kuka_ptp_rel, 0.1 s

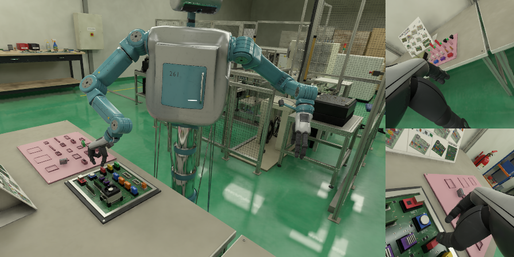R joints 34 39 -75 97 25 -108 151, 335 -315 62, 0 -5 -100, -5 -100 5, 12, tips 15 28 124, 15 66 125, 7 43 74. L joints -50 42 49 124 64 -59 -6, 256 491 229, 0 0 -100, -100 0 0, 96, tips 15 12 123, 21 -106 124, 4 -106 125. Torso joints 505. Base. Camera 1145 243 622, -91 -16 -38, -20 98 6

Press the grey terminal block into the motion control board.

R: PTP_REL {A1 -0.81, A2 1.36, A3 2.13, A4 -1.07, A5 1.68, A6 0.39, A7 1.15}
R: GRIP(11.8)
